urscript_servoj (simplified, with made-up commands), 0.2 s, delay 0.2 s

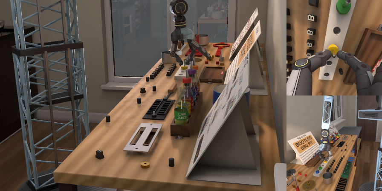R joints -77 66 -3 103 10 5 12, 242 602 64, 6 8 -99, 59 80 10, 13, tips 0 -19 176, 30 124 157, 0 16 178, -30 125 156. Torso joints 862. Base. Camera 1930 -724 546, -81 51 -30, 54 84 -3
servoj([-1.3409, 1.1536, -0.0586, 1.8039, 0.1790, 0.0897, 0.2112])
rq_move(234)
set_thumb([0.000, -0.019, 0.176])
set_index([0.030, 0.124, 0.157])
set_middle([0.000, 0.016, 0.178])
set_ring([-0.030, 0.125, 0.156])
set_torso([0.862])
set_base([0.000, 0.000, 0.0000])

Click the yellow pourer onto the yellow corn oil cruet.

servoj([-1.3376, 1.1650, -0.0560, 1.7987, 0.1784, 0.0812, 0.2101])
rq_move(255)
set_thumb([0.000, -0.013, 0.176])
set_index([0.030, 0.124, 0.158])
set_middle([0.000, 0.009, 0.178])
set_base([0.000, 0.000, -0.0001])
